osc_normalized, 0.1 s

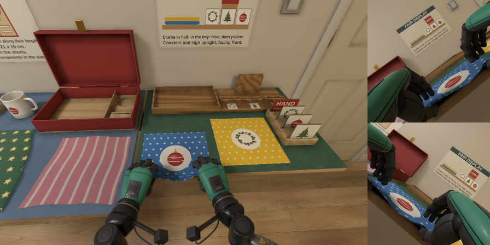R 455 -92 22, 69 15 -71, 69 17 71, 20, tips 15 28 124, 21 63 125, 4 61 125, -12 59 122, -28 62 109. L 459 52 21, 68 -21 -70, -67 20 -71, 17, tips 15 -29 124, 21 -61 125, 4 -61 125, -12 -59 122, -28 -63 109. Base. Head -6 35. Camera 139 -9 530, 74 -8 -67, -10 -100 1

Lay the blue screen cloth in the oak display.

[-0.005, -0.001, -0.001, 0.000, 0.000, 0.000, 0.76, 0.000, 0.010, 0.000, 0.000, -0.007, 0.000, 0.000, -0.010, 0.000, 0.000, -0.006, 0.003, -0.001, -0.010, 0.000, -0.006, 0.004, 0.000, 0.000, 0.000, 0.000, 0.82, 0.000, -0.010, 0.000, 0.000, 0.009, 0.000, 0.000, 0.009, 0.000, 0.000, 0.011, 0.000, 0.003, 0.010, 0.000, 0.000, 0.000, 0.000, 0.000, 0.000]
